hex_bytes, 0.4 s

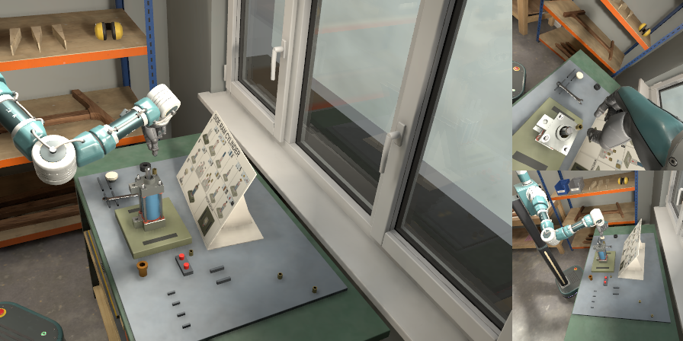R -267 838 1337, 5 100 -4, -48 6 88, 12, tips 15 27 125, 15 66 126, 7 43 74, -10 40 66, -21 40 59. Base. Camera 1920, 3 56 83, 100 -6 0

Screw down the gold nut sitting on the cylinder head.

80D8299B576684F4CBDEF800800800800800800800800800800800800800800800800800800
